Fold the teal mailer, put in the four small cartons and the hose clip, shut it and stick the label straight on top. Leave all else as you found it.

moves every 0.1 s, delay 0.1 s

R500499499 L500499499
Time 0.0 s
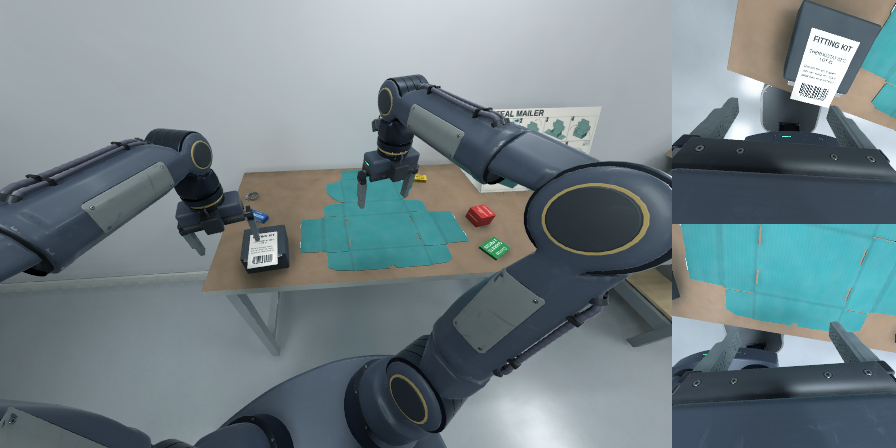C546 R529593359500600500594500534110e561536287 L438604332500600500594500534110e424537255 E480546

R500497499 L500497499
R500492499e500493500 L500492499e500493500
R500485499e500485500 L500485499e500485500
R500478499e500479500 L500478499e500479500
R500473499e499478501 L500473499e500478500
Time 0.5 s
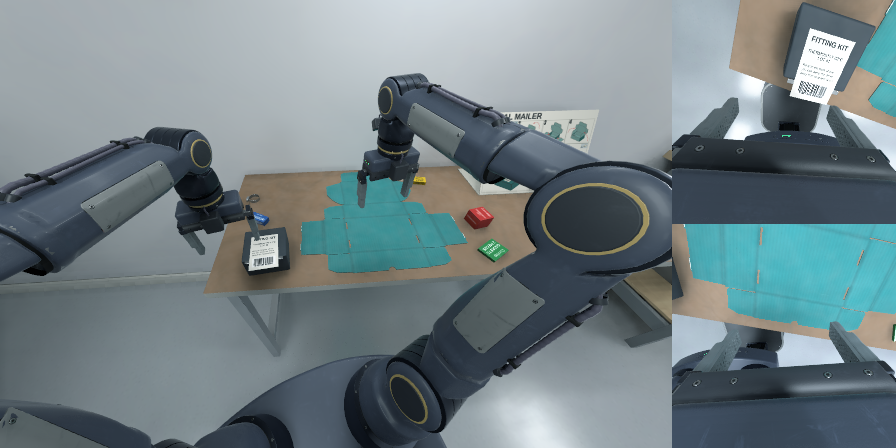C546 R529592359500600500594500534110e561538287 L438603332500600500594500534110e424538255 E480546

R500472499e499477501 L500472499e500477500
R500474499e500477500 L500474498e500477500
R500477498e500478500 L500477499e500477500
R500478498e500478500 L500478499e500478500
R500478499e500478500 L500479499e500478501
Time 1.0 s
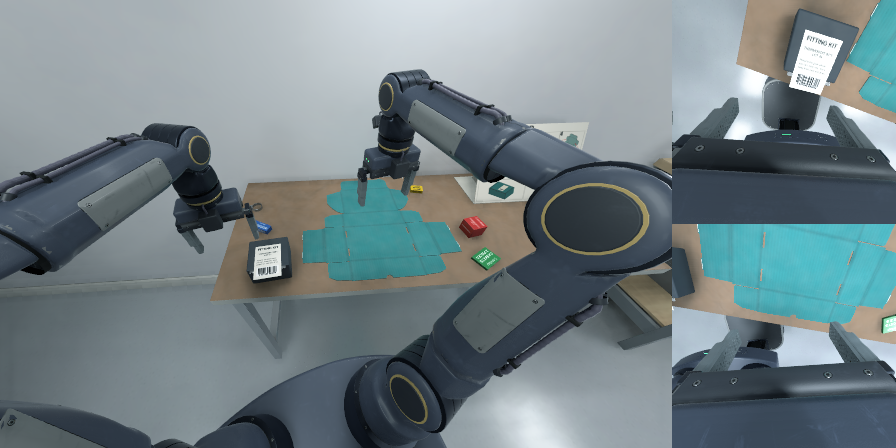C546 R529591359500600500594500534110e561538287 L438602332500600500594500534110e424538255 E480546

R500477499e500477501 L500477499e500478500
R500477499e500478501 L500478499e500478500
R500478498e499479500 L500478499e500479500
R500478499e499478500 L500478499e500479500
R499481499e500478500 L500481499e500479501
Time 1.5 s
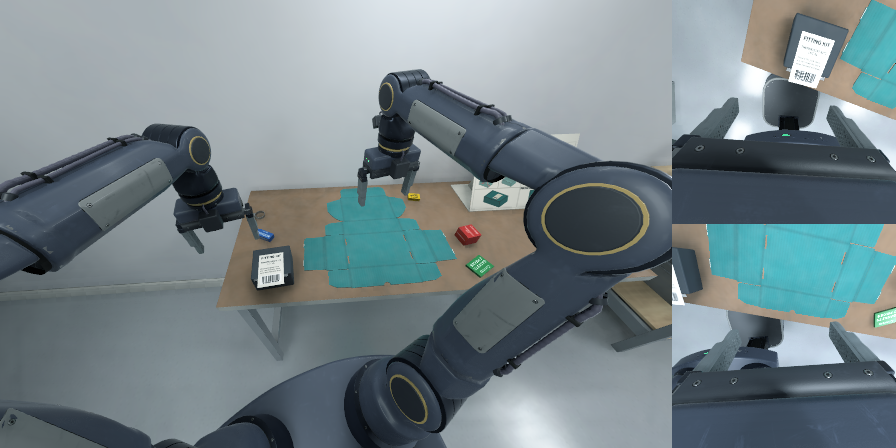C546 R529591359500600500594500534110e560536287 L438602332500600500594500534110e424537255 E480546

R500487499e500480501 L499487499e500480501
R500493499
L500498498
hold
hold
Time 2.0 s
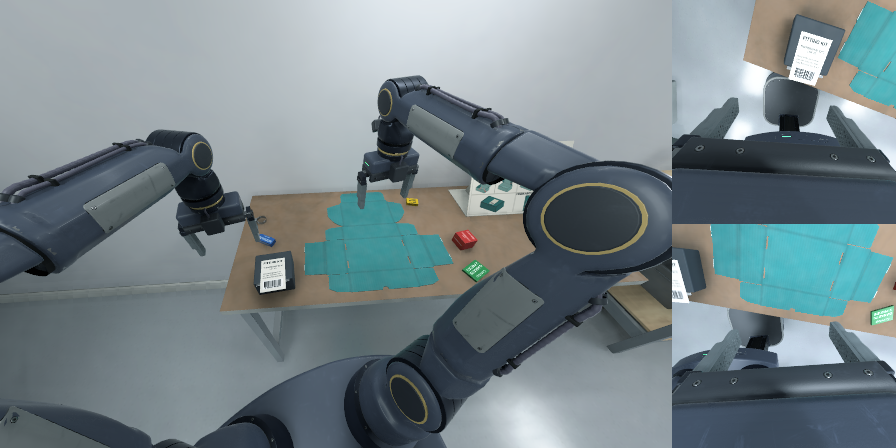C546 R529593359500600500594500534110e561536287 L438604332500600500594500534110e424537255 E480546

hold
B500499500
B499493500
B499481500
B498467499
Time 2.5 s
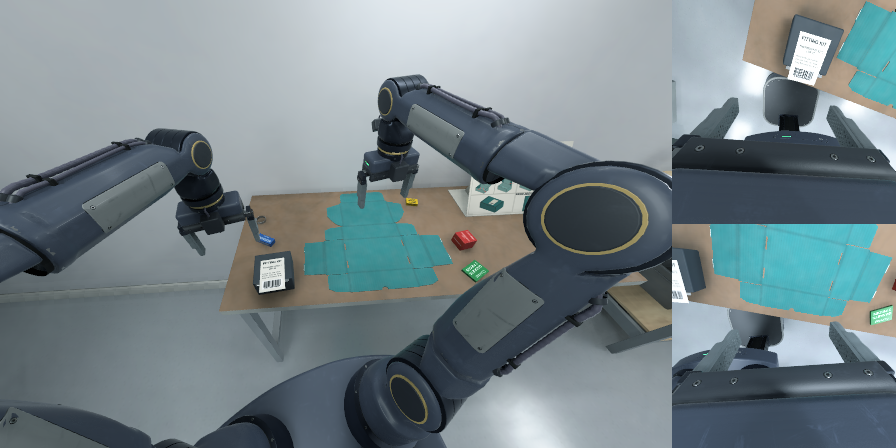C546 R529593359500600500594500534110e561537287 L438604332500600500594500534110e424537255 E480546

B497454499
B496444498
B495437498
B495435498
B495437499
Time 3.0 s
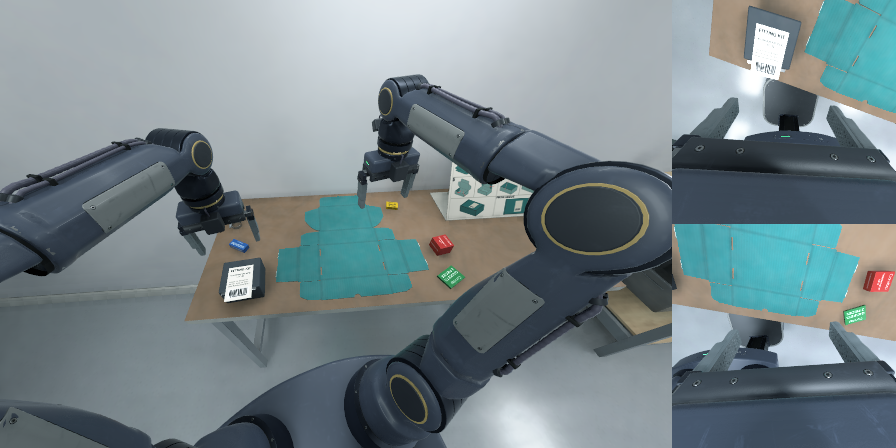C546 R529593359500600500594500534110e557536286 L438604332500600500594500534110e421537254 E480546

B496441499
B497449499
B497459499
B498471499
B499487499
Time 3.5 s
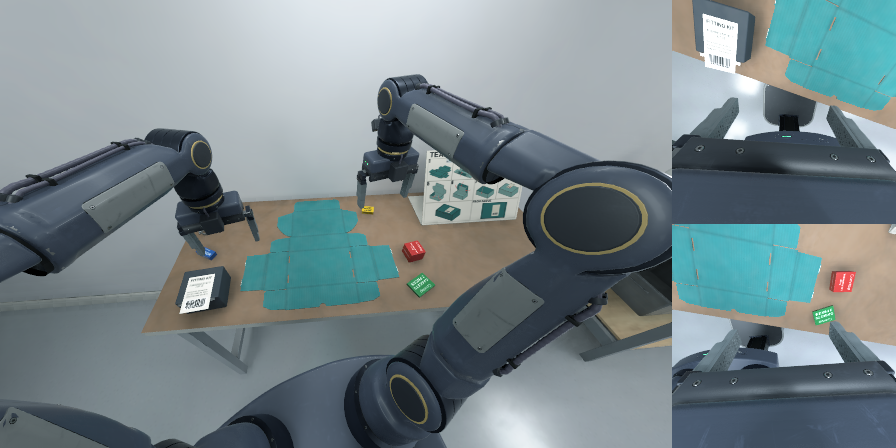C546 R528593359500600500594500534110e558536287 L437604332500600500594500534110e421537254 E480546

hold
hold
hold
hold
hold
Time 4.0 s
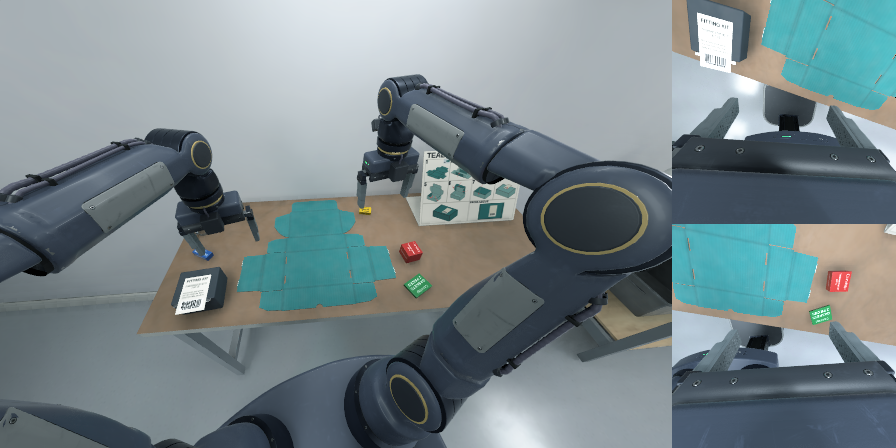C546 R529593359500600500594500534110e561537287 L438604332500600500594500534110e424537255 E480546

hold
hold
R498518508500502500460 L500515513500502500460
R496537517500504501460 L500531527500504499460
R495549523500505501460 L500542536500505499460
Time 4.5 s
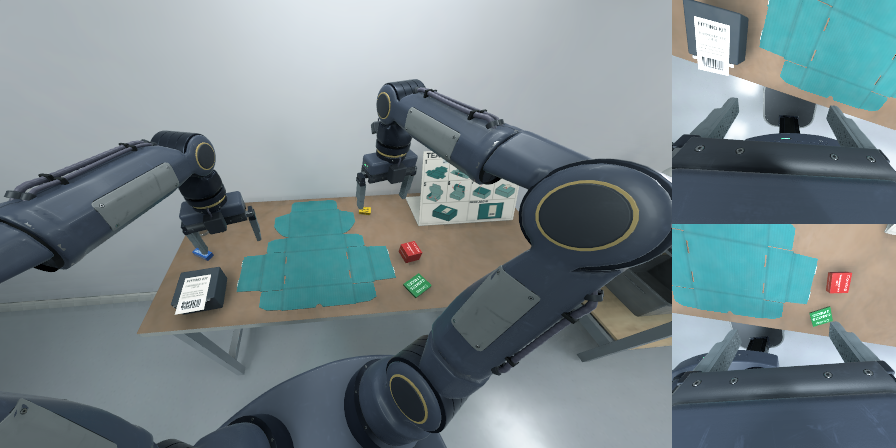C546 R528597362500600500595500533110e560537289 L438607336500600500594500533110e424537258 E480546

R495547522500505501500 L500540535501504499460
R495546521500505501500 L500538533501505499471
R495546521500504502464 L500538534501505498500
R494546521501504502500 L500539534501505498500
R495546521501505501500 L500539535501504499500
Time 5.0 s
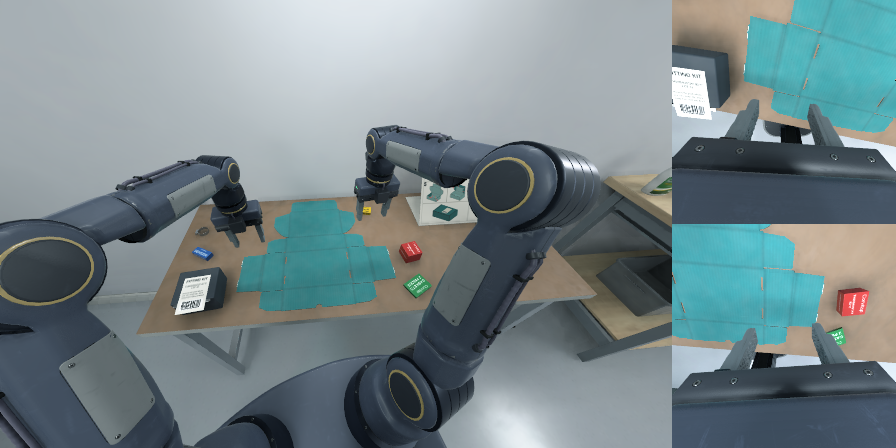C546 R526622373498600499597503525061e553540302 L438628354503600500597498525060e426546277 E480546

R495547522501505501500 L500539535501505499500
R495546523500505501500 L500539534501505499500
R495545521500504501500 L500539534501505499500
R495545521501504501500 L500538534501504499500
R495546520501505501500 L500540533501504499500
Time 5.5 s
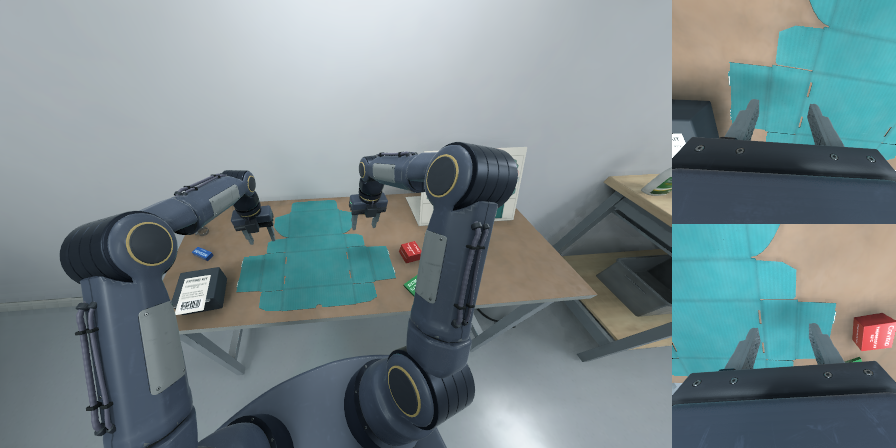C546 R523646384496600499598504517060e547548318 L438649372504600500599496516060e427562296 E480546

R495548519501505502500 L500542530501504499500
R496549513500504501500 L500545521501504499500
R498548507500503501500 L500546512501503499500
R498535502 L500535505
R499521500 L500522501
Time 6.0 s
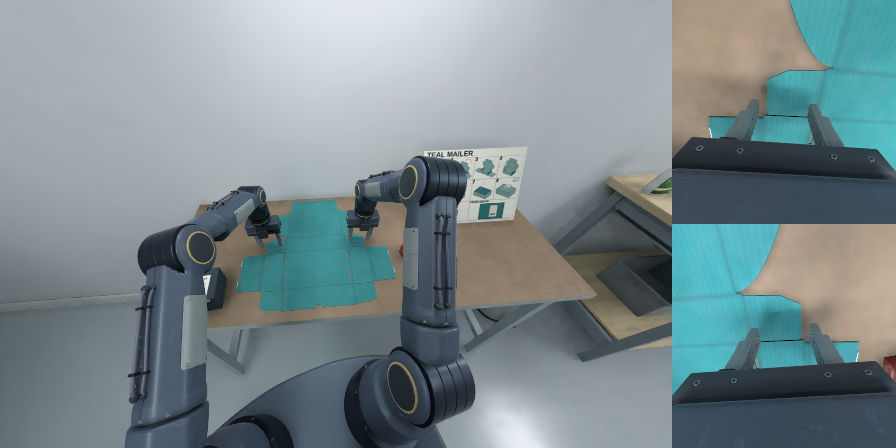C546 R521673392494600499599506509060e542563334 L438673383506600500599494510060e429585310 E480546

R499508499 L500508499
hold
hold
R496502498 L503503498
R492502498 L506503499
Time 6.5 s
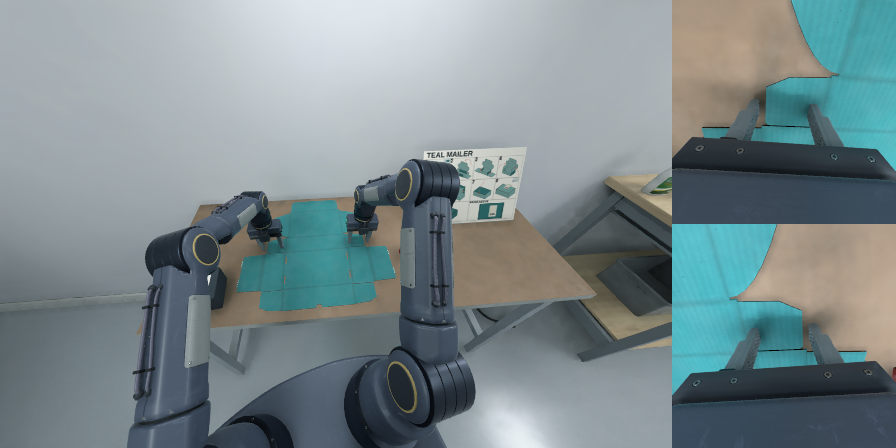C546 R521675392494600500599506510060e541564336 L438674384506600501599494510060e429586311 E480546

R490502498 L508503499
R489501498 L509502499
L508502499
R494499498 L506501499
R495496498 L505497499
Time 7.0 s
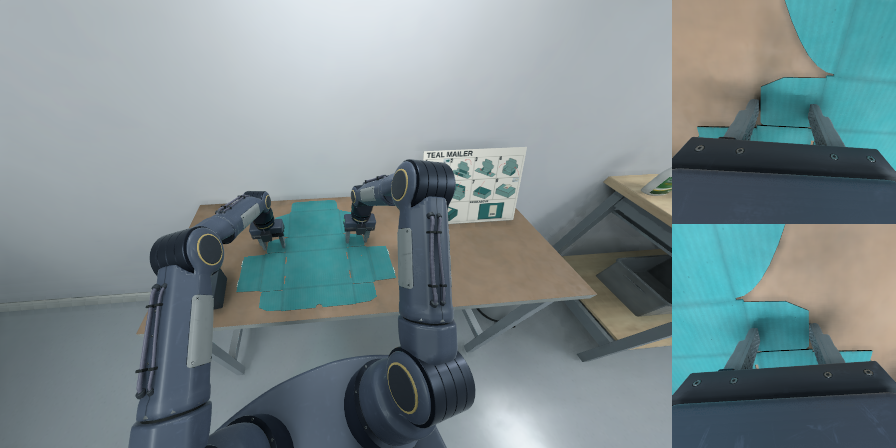C546 R519675392495600499599505509061e539564336 L439674385504600500599496511061e431586312 E480546

R496492498 L504493499
R496487498 L505487498
R494484498 L506483498
R491480498 L508480498
R488477497 L512477499
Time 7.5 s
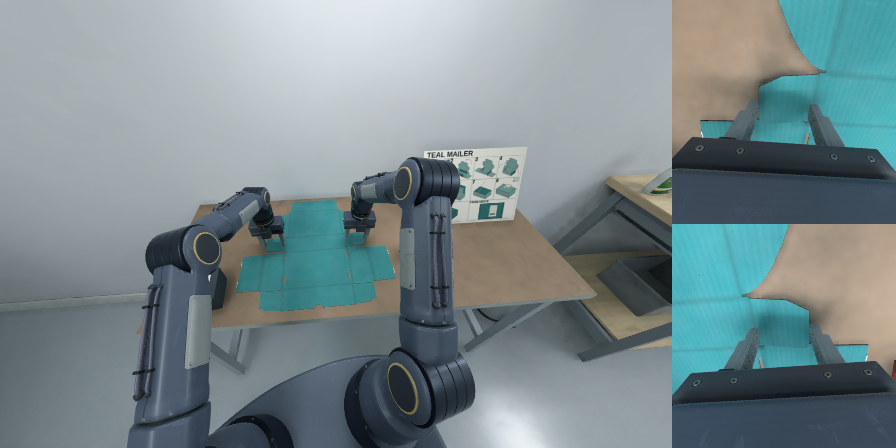C546 R518670392495600499599505509061e540562334 L440670384505600500599495510061e431584311 E480546

R483474497500500502500 L517474500501501498500
R478475496500500504490 L522475501501501496491
R472479496499499509500 L527480501501500490500
R470486496499499515482 L530486501501500485482
R469495496498499518500 L531497501501500482500
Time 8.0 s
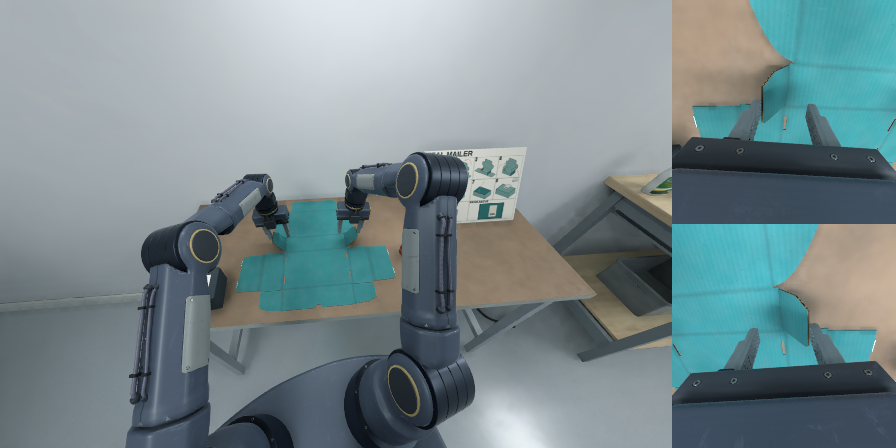C546 R510658392488599499599512510062e539558330 L449657386512599502599487510048e433579310 E480546

R471505496498500518473 L529507501501501482491
R472515496497500518500 L526515501501501481500
R477520496498500519493 L522520500501500482493
R484525497498499518500 L516526500501500483500
R484517497499500517500 L517518500502500483500
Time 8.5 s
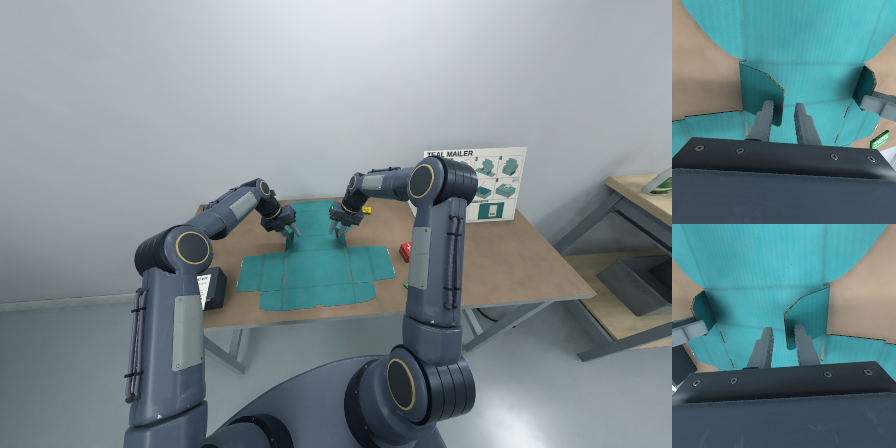C546 R496662390455589495589545509026e549564334 L463662386544589504589455509026e425585310 E480546

R488518496500500510500 L513518498501500489500
R490520497 L510519498
R494514498500500501500 L506513499
R498503499 L502503499
R500487499500500499500 L499488499500500501500
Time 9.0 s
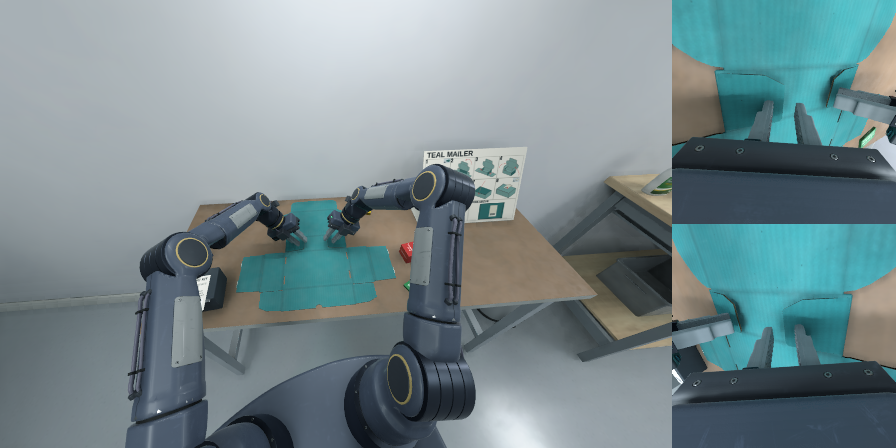C546 R492670389448585495585553508026e551570338 L467669387553585505584447508026e423591312 E480546

R501473499501500497514 L499473499500500503514
R499455498501500492500 L500455499500500508500
R500450496501500487534 L499450496499500513534
R515461489502500486500 L486461485499500515500
R536480480502500486500 L468481473499500514500
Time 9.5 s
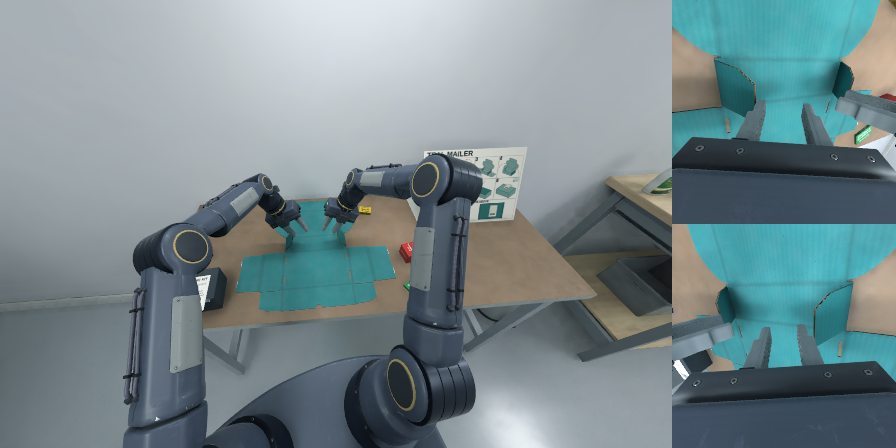C546 R492652389459591496591541509038e547560331 L466652386541591504591459509052e428582309 E480546

R548493474501500487500 L457493466499500512500
R549496474501500488500 L455496465499500512500
R549504476501500488500 L454504467498500512500
R549512480501500488500 L455512471498500512500
R549519483500500488500 L455519474498500512500
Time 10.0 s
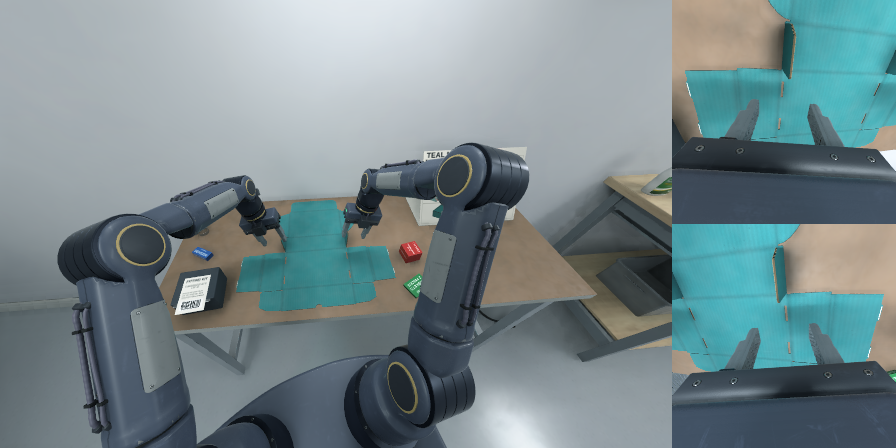C546 R519652376481598499598519510060e551548317 L442652369518598502598482510060e422563296 E480546

R549522484500500488500 L456522475499500511500
R547523484501500491500 L457523475499500508500
R542525485501500495500 L460524477500500505500
R532532488 L470532481
R522538492 L480539487
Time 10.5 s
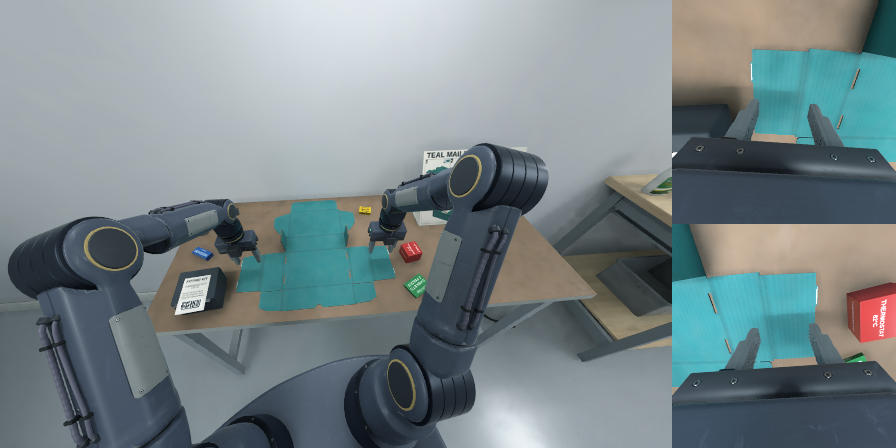C546 R540663370494600500599506510060e555548316 L423663358506600501599494510060e418561292 E480546

R509531495 L492531494
R502518498 L499518497
R499506498 L501506499
hold
hold
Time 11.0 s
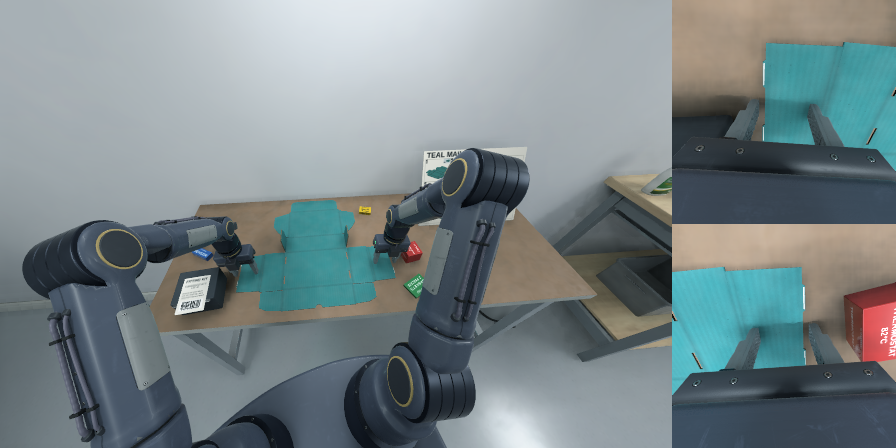C546 R544674368494600500599506510060e556553322 L420674356506600501599494510060e415566295 E480546

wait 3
L500499498
hold
hold
L499499499
hold
L500499499
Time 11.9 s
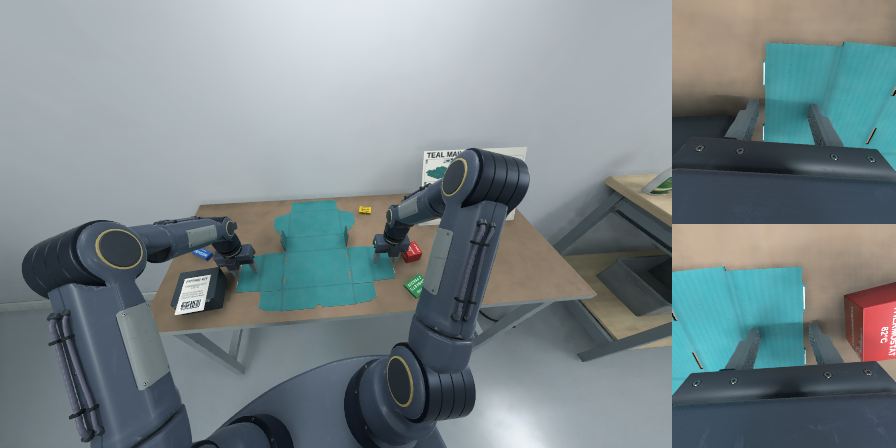C546 R544674368494600500599506510060e556553322 L420674356506600501599494510060e415565295 E480546

R496500498 L503500500
R493501498 L506501500
R493501498 L507501500
R493500498 L506500499
hold
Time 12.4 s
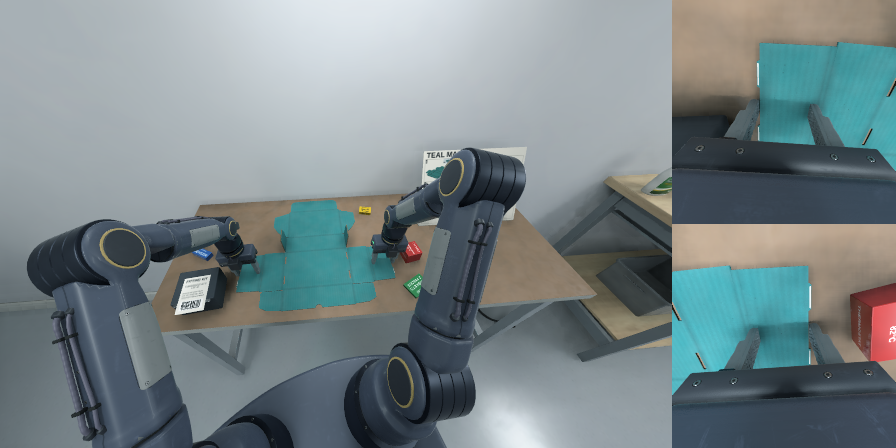C546 R542674368495600500599505509061e554553322 L422674356505600501599495510061e416565295 E480546

R496498499 L503498499500500499500
R496493499 L503493499
R497488499 L503489500
R501493499 L499493499
R505502499 L496502498
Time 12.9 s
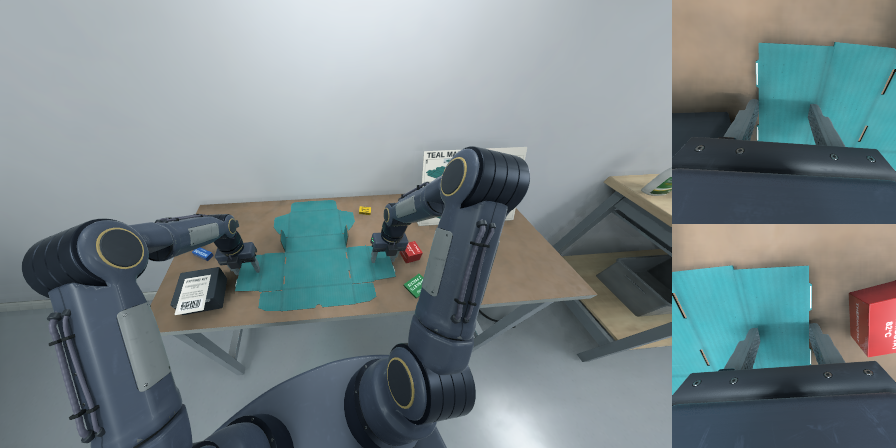C546 R542672368495600500599505510061e554551321 L422672356505600501599495510061e416564294 E480546

R504507499 L496507499
R500506499 L500506499
R495503499 L504503499
R493499498 L506499499
R494492498 L505493500
